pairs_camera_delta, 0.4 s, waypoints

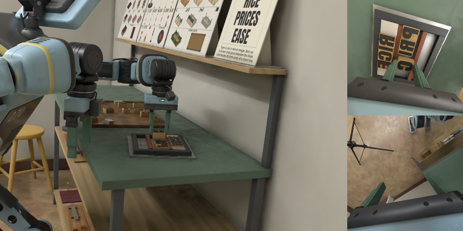R -225 71 942, -8 97 22, 5 -21 98, 110. L -51 48 1357, -7 97 22, -99 -4 -16, 41. Base. Camera 410, 8 -97 -22

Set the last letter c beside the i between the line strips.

L: position x=-1 y=+7 z=+1 grip=-10 | base forward=+0 left=+0 turn_left=+0.0
